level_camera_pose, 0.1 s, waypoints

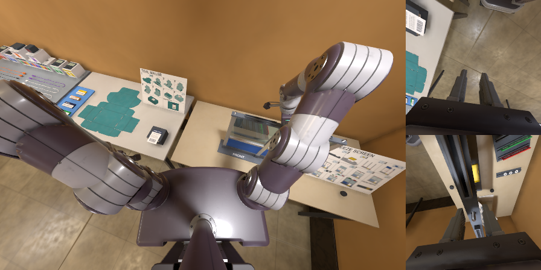R 416 575 358, 38 92 -13, 31 0 95, 37. L -383 645 166, -22 98 3, 1 4 -100, 28. Base. Head 0 62. Camera 1774, 0 88 47, 100 0 0
R604644340538592487531500595037 L404661291478598503501504400028 B500500500 E500500

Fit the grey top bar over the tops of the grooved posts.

R604644340538592487531500595050 L404661292478597503501503400028 B500501500 E501500
